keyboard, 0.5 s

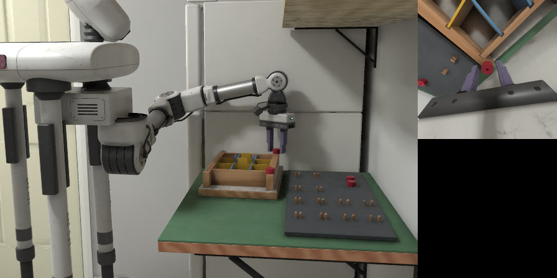R 221 336 1632, 0 100 0, -73 0 69, 39. Base. Camera 1303, 0 18 98, 100 1 0

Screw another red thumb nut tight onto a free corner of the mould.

> d11 r21 s8 q1
